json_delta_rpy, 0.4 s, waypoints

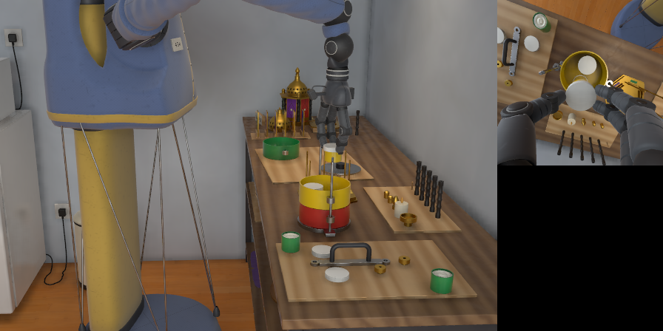R 687 -348 240, -1 0 -100, -47 88 1, 48, tips 0 -36 176, 15 35 178, -15 34 178. Base. Camera 754 -2024 677, -17 94 -29, 98 18 0

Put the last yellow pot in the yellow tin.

{"arm": {"position": {"x": 12.5, "y": 7.1, "z": -49.4}, "rotation": {"roll": 0.1, "pitch": -0.5, "yaw": 0.0}, "grip": 0.22, "thumb": {"thumb_x": 0.0, "thumb_y": 6.8, "thumb_z": -1.6}, "index": {"index_x": 0.0, "index_y": -6.7, "index_z": -1.7}, "middle": {"middle_x": 0.0, "middle_y": -5.5, "middle_z": -1.0}}}
